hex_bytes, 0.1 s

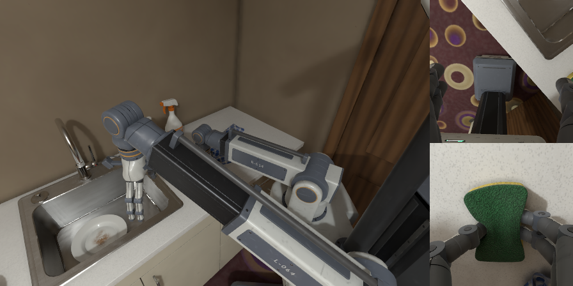R -49 736 721, 2 100 -1, -63 2 77, 30, tips 0 -23 143, 12 24 145, -12 24 145. L -200 484 412, 0 100 0, 7 0 100, 126, tips 0 75 145, 12 -74 147, -12 -74 147. Camera 1675, 0 60 80, 100 1 0

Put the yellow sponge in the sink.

800800800800800800D0B8007E880580081080680080F806800800800800800800000800800800800800800800800800
